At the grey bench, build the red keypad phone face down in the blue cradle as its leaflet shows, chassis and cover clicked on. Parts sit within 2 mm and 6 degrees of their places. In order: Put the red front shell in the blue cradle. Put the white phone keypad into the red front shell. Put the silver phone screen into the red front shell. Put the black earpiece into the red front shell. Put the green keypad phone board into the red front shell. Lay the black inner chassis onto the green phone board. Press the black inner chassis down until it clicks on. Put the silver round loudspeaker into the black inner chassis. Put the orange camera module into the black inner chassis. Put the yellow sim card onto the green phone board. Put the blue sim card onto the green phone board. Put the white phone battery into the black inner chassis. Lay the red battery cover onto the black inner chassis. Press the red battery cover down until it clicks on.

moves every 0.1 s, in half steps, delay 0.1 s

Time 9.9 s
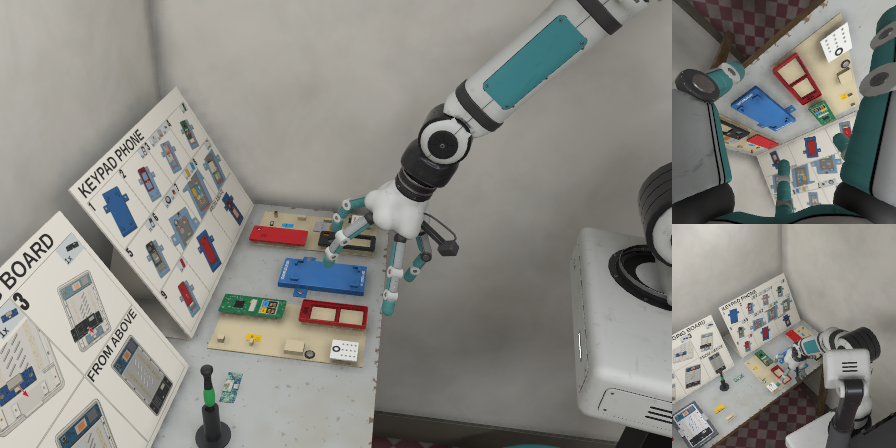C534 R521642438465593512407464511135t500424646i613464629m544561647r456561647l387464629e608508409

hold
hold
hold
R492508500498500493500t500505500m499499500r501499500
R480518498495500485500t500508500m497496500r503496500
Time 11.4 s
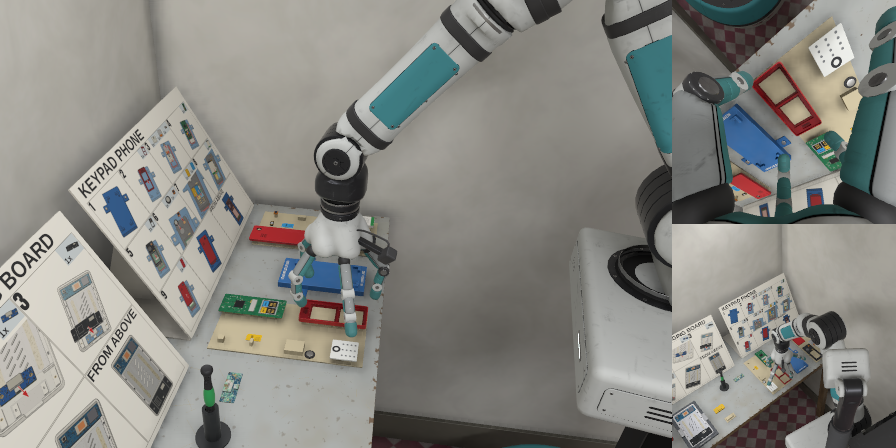C534 R508656436501600500401501513107t500437647i612464630m536549647r464549647l389464631e576520417

Rt500498500
Ri501500499
R504508496
R511522488
R512532487
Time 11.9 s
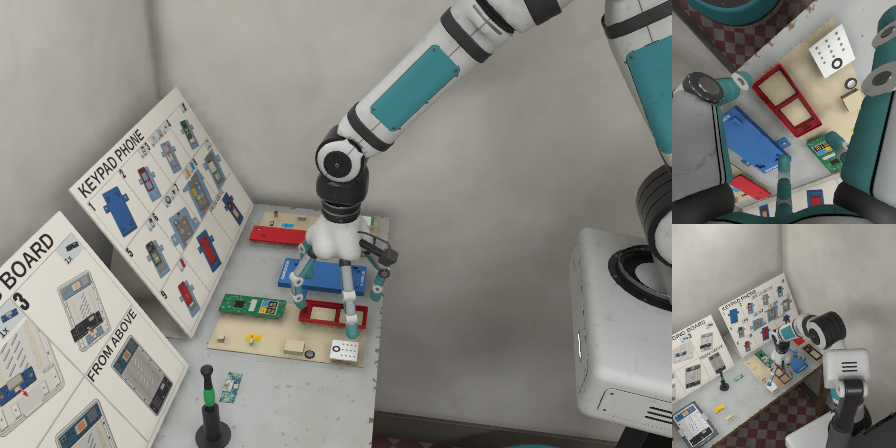C534 R509658435500600500401500513113t500435647i613463629m538552647r462552647l387464629e576520417

R511536491
R508534494
R504526498
R503514500
hold
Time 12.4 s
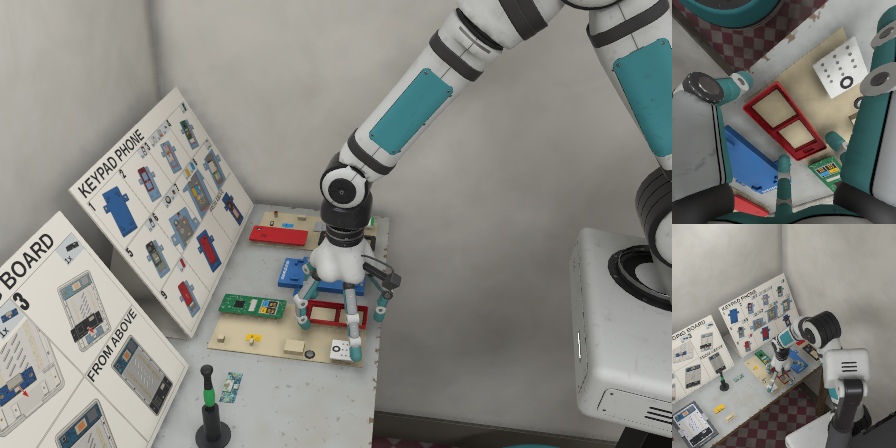C534 R511667433501600500401501513113t500435647i613463629m538552647r462552647l387464629e572523418

R503500500
Rt500502500m499499500r501499500
Rt500505500m497496500r503496500
R501498501t500505500
Rm497496500r503496500
Rt500503500m497496500r503496500
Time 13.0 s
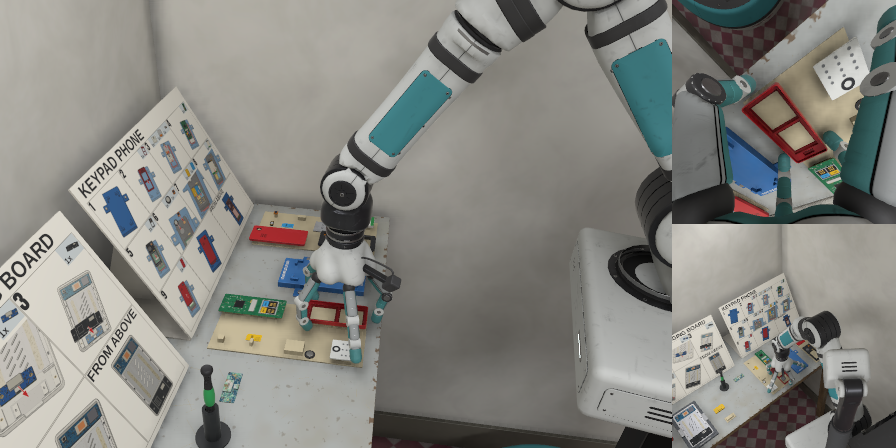C534 R511667433500600500401500513104t500440647i613463629m535549647r465549647l387464629e571524418

Rt500504500m497496500r503496500
Rt500504500m497496500r503496500
Rt500505500m497496500r503496500
Rt500505500m497496500r503496500
Rt500501500m500499500r500499500
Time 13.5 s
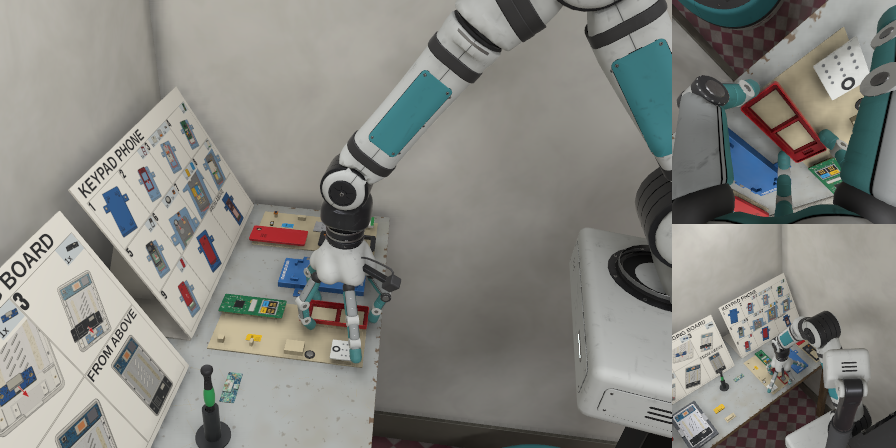C534 R511667433500600500401500513092t500446647i613463629m532544647r468543647l387464629e571524418

Rt500501500i498501502m499499500r501499500l502500502
Ri496501504m498499500l503501503
Rt500503500i495501504m497498500r503498500l504501504
Ri496501504l505501504
hold
R501496501i497501502l502501501
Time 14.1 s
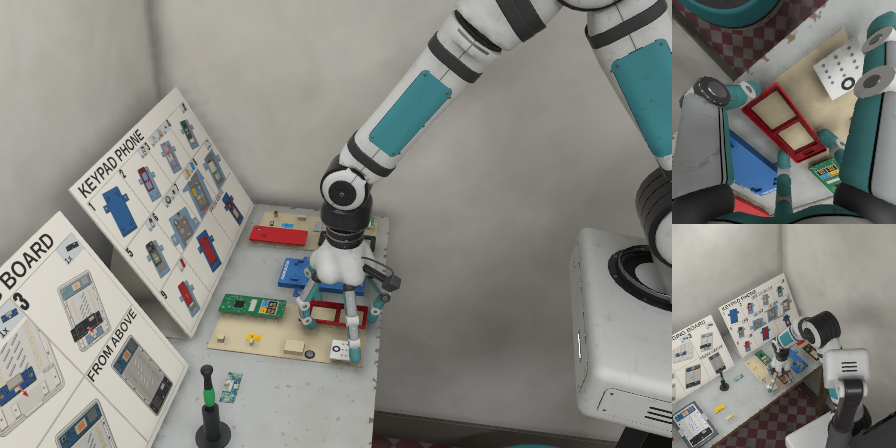C534 R511667433500600500401500513091t500447647i608465633m532543647r468543647l393465634e571524418

R501484501i499500500l501501501
R500472506i500501500
R499472531i500500501l501500501
R496478561
R492486584
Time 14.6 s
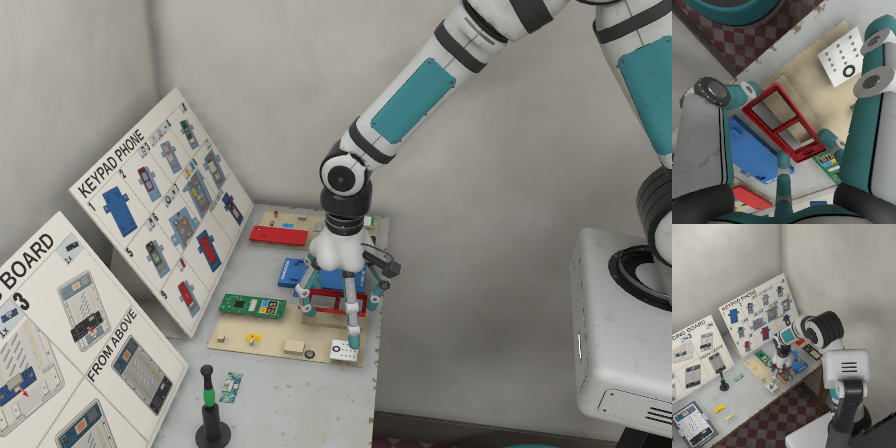C534 R510662438500600500401500513091t500447647i607465634m532543647r468543647l394466635e574522418

R492494592500498500500t500501499i500500499r503499499
R493496588
R495498571i499500500
R497508545
R498516523
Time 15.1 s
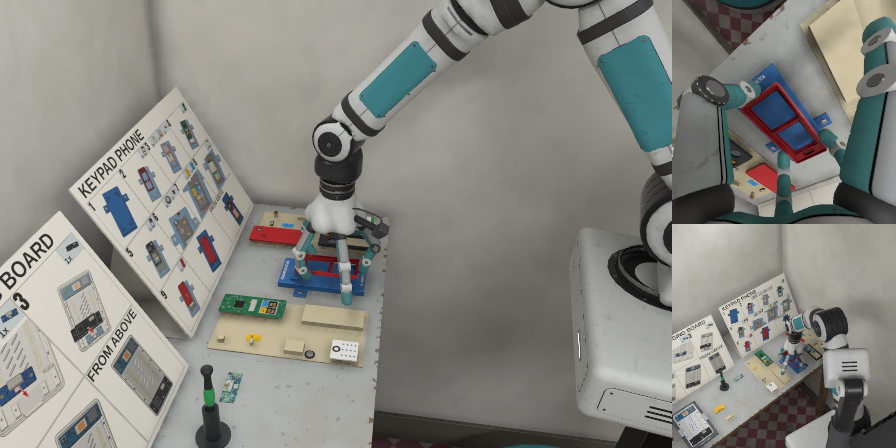C534 R507662460500600499401500512091t500446646i605466635m532543647r469543646l394465635e572526429

R500512508
hold
hold
hold
R501498501
R501502501
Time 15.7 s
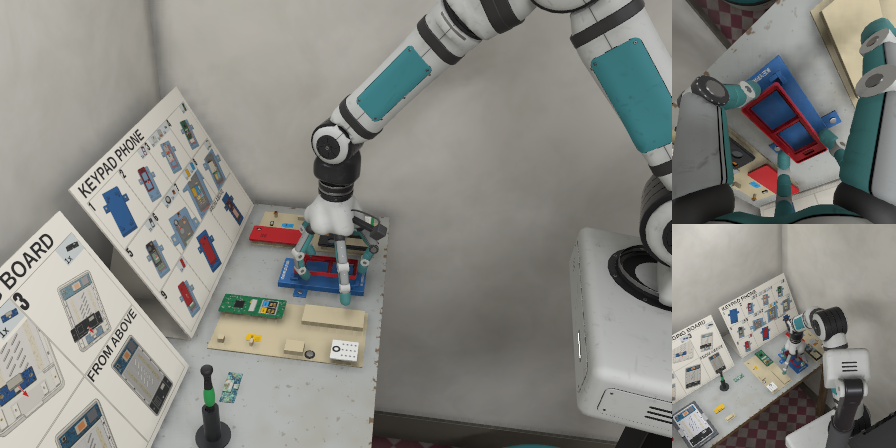C534 R507663461500600500401500512091t500446646i605466635m532543647r469543646l394465635e571527430

R503510500499500501500
R501514499
R503514500499500501500
R503510500t500501500m498499500r501500500
R503506500t500501500m500501500r500501500
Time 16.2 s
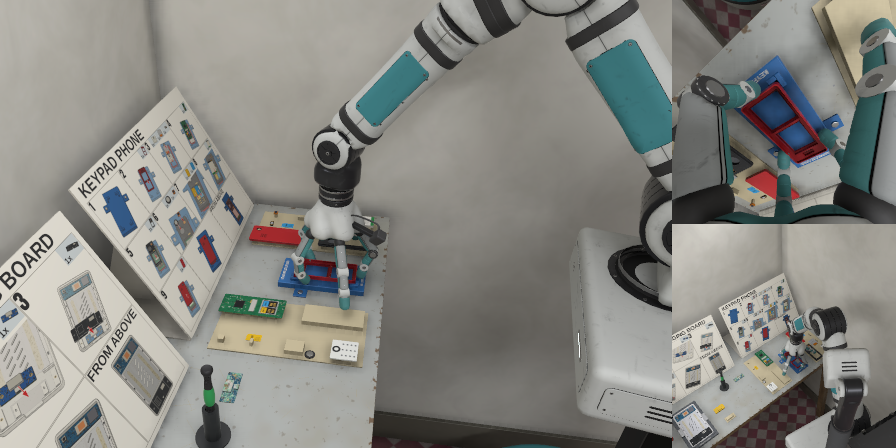C534 R507666461499600499401499512091t500446646i605466635m532543647r469543646l394465635e569529431

Rt500499500
Rm501501500r499501500
Rt500498500m501502500r499502500
Rt500498500
Rt500495501m503505501r497505501
Rt500494501m503505501
Rt500494500m503506501r496505501
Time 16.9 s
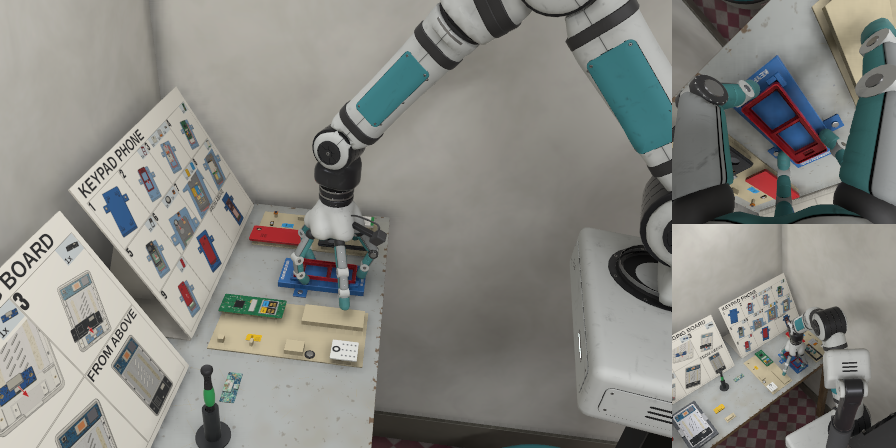C534 R507666461499600499401499512095t500445646i605466635m533544647r467544646l394465635e569529431

Rt500495500r497505501
hold
R503496500m503504500r497505500
R503476497500498500500t500502500m503504500
R503466484500486503500t500504500i508498494m497497499r503496500l493498494
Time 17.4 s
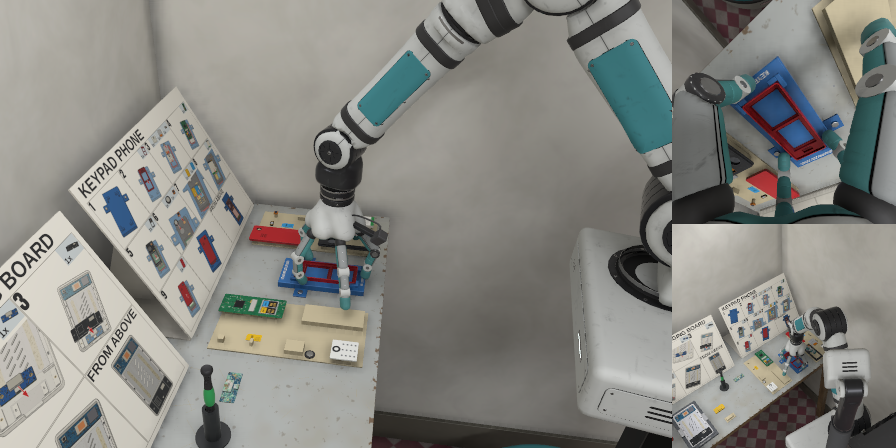C534 R507665461499600499401499512105t500439646i605466635m536549647r465549646l394465635e570528431

R508470464502468507500t500507500m494492499r506491500
R510482450503456508500t500509500m493491500r507490500
R509490446503452508500t500511500m493491500r507491500
R509494446503452511500t500511499m494491498r507491497
R509494446505452512500t500511494m493491493r507491492
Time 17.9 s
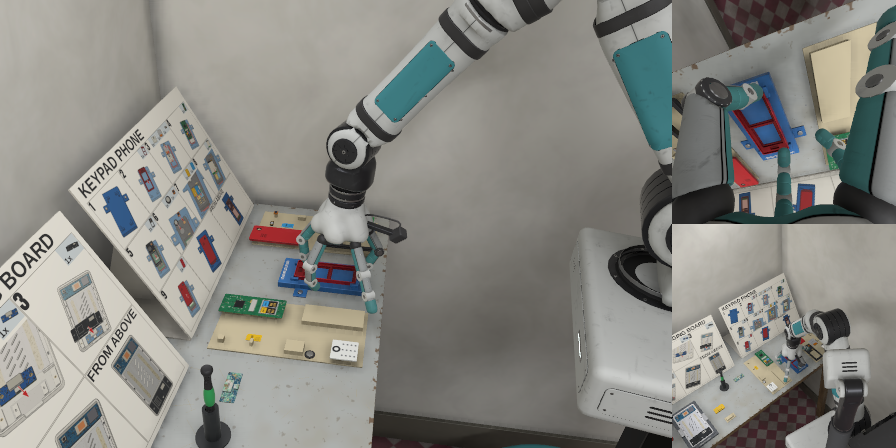C534 R508660450492600500403492477080t500452646i613464629m528539646r472538646l388464629e576522424

R510492444506452511500t500511491m494491491r506491490
R510492444508452510500t500509490m497495494r503496494
R509492446508452510500t500505494m497496494r502496494
R509494446509452511500m498497495
R509494446510452509500t500501498r501498497
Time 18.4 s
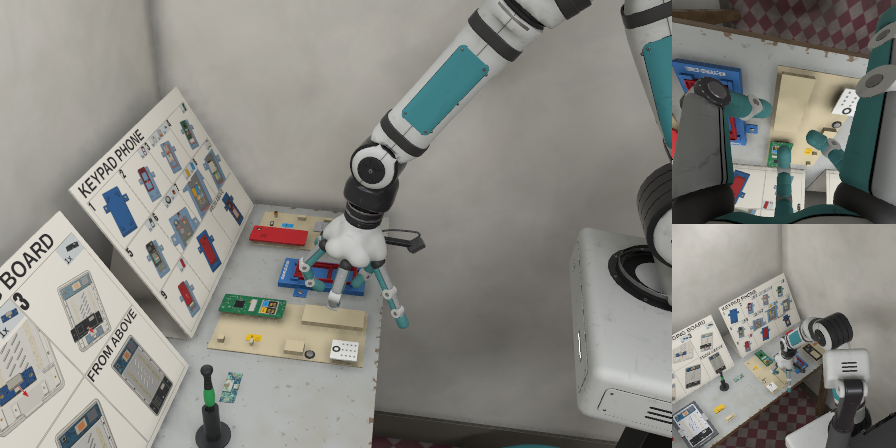C534 R510658434481598501425486435052t500466635i613464629m520528636r480527635l388464629e582517417

R509492446510454509500t500501499m500501500r501500500
R509492446512454511500t500506500i498500501m496494497r504494497l502501502
R510492447512454511500t500499502i500499500m500500499r500500499l499500500
R510494450513456509500t500501499i501500499m499499499r500500499
R509494454512460508500t500498498i501500499m502502501r498503501
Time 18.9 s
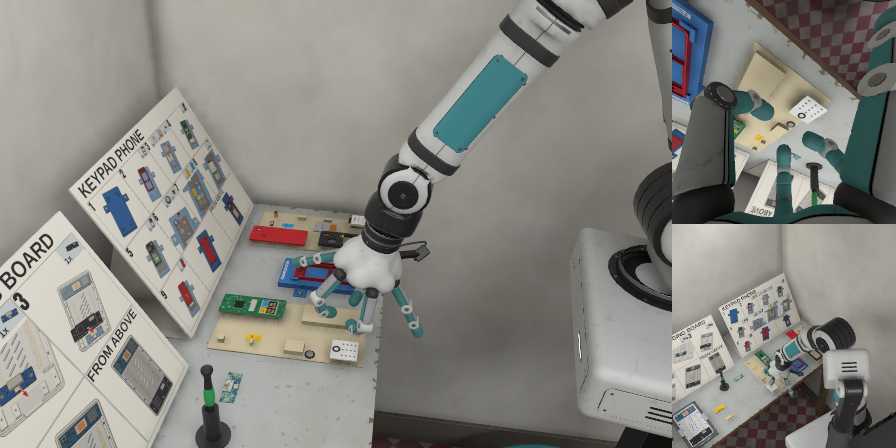C534 R512657419472596502462491408045t500468635i612463629m518525632r482524632l387464629e588514410

R506494460510466507500
R505494467509474505500t500499500
R506498478506482505500
R502498491
hold
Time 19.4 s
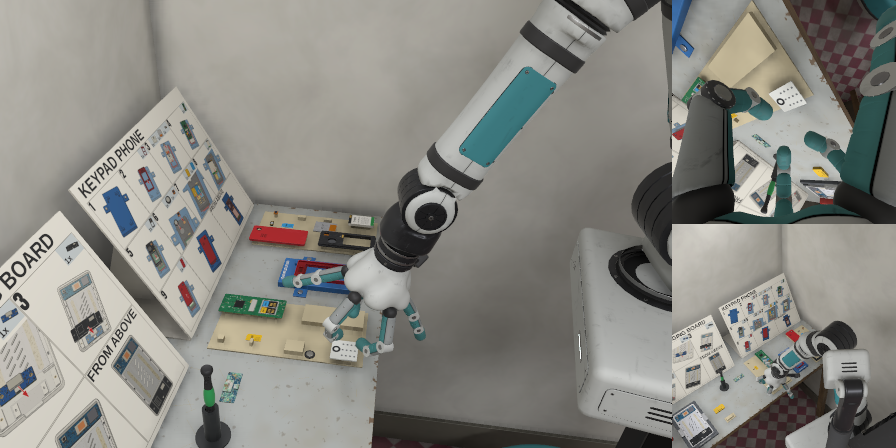C534 R513656410466594502488498401049t500467633i613463629m519526633r481526633l388464630e591513406

hold
R499512504499500486500
R497524506499500472500
R495530506497500468500
R495530506497500468500
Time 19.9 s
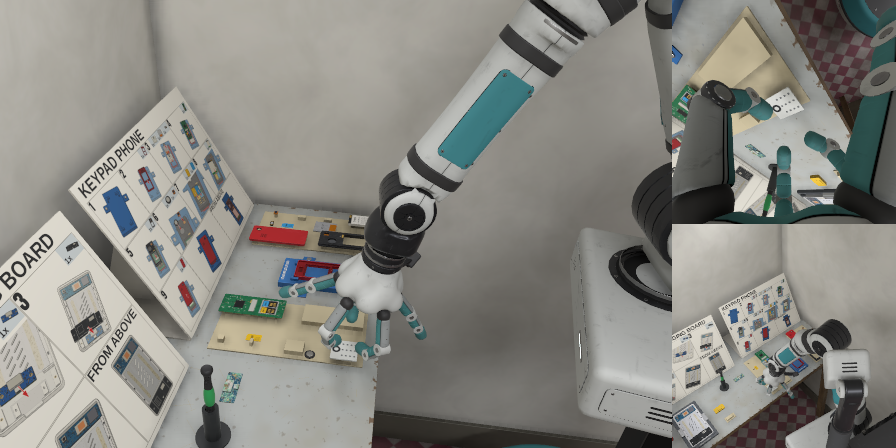C534 R513660411479598502487499401049t500467633i613463629m519526633r481526633l388464630e586514407

R495532506497500470500
R497534506499500475500
R500530503499500486500
R501522501
R503510500500500500500
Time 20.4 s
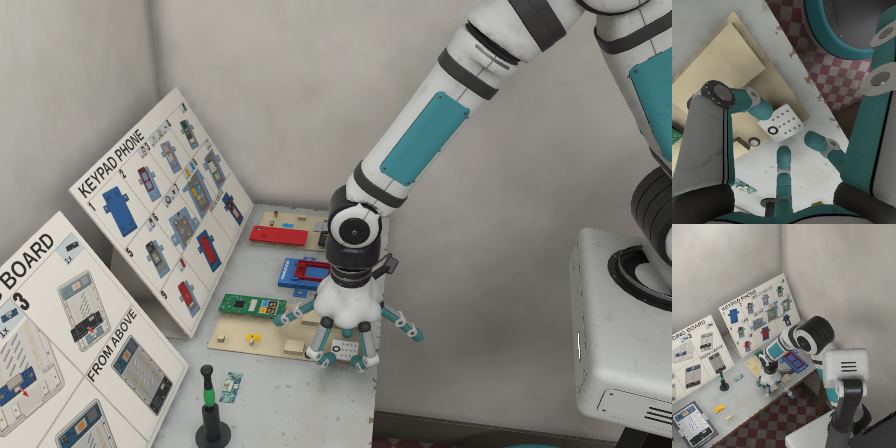C534 R512669412500600500487500401049t500467633i613463629m519526633r481526633l388464630e571523408

hold
hold
Rt500502499m499499499r501498500
Rt500505499m497496499r503496500
hold
Rm497496500r503496500
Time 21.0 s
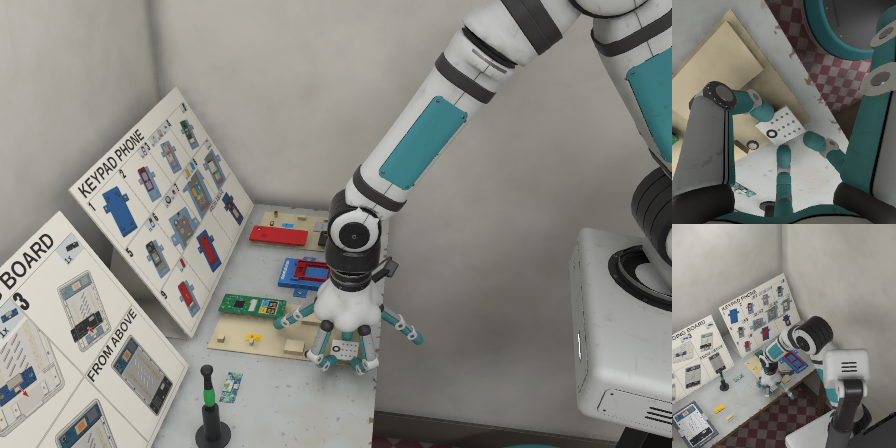C534 R512670412500600500487500401043t500471633i613463629m518524632r482524633l388464630e570523408

Rt500496501m499499501r503496500
Rt500498500i499500501m499499499r501499499l500500499
Ri496501503l501500501
Rt500502499i495502504m499499499r501499499l502500502
Ri495502504l501500501
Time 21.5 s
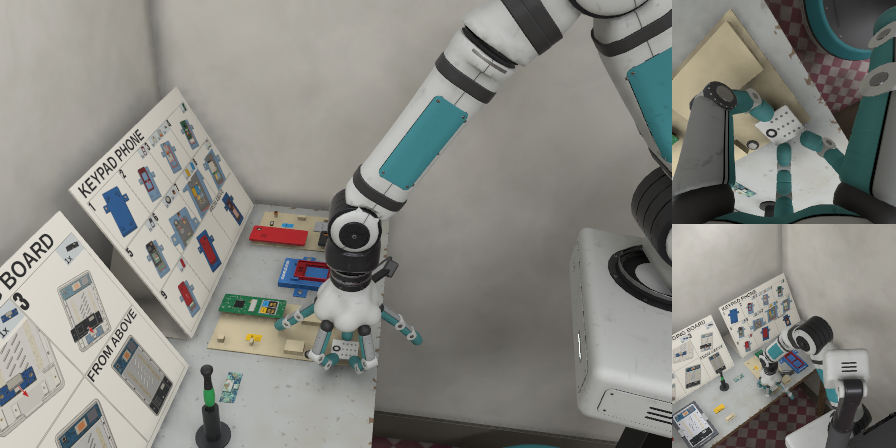C534 R512670412500600500487500401040t500469633i609464632m516522632r485521632l390464632e570523408

Rt500501499l502500501
hold
R501498501t500502500i498501502m499498500r501498500l501500501
R501486501l504502503
R502474507i498501502r501498499l504502503
R503472527t500502499i498500502m499498499l502501501
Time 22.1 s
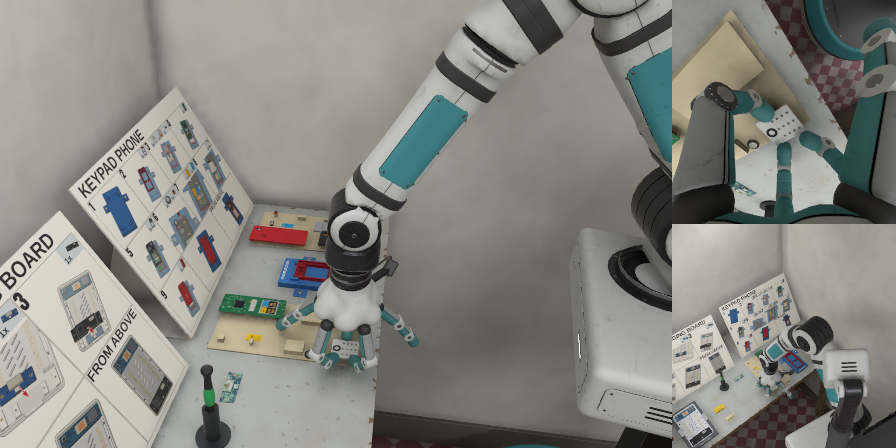C534 R512669412500600500487500401038t500470633i606466635m515521633r485521633l393465634e571523408

R501476552l501500501
R503486578
R502492593
R501494600
R502496602
